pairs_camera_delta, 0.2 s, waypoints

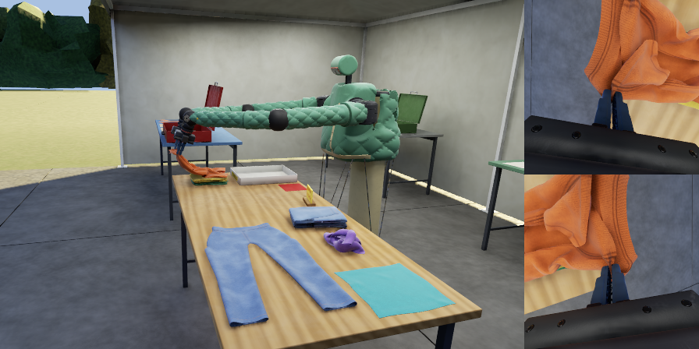R -514 -161 2298, -28 96 2, -89 -26 -37, 4. L -470 -125 2162, -37 89 27, 90 26 36, 5. Base. Camera 644, 3 -97 -25

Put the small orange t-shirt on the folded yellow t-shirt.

R: position x=-7 y=+7 z=+0 rotation rx=-0.8 ry=-0.6 rz=+2.2 grip=-4 | L: position x=-7 y=+7 z=+0 rotation rx=-0.7 ry=-0.6 rz=+2.2 grip=+2 | base forward=+0 left=+0 turn_left=+0.0
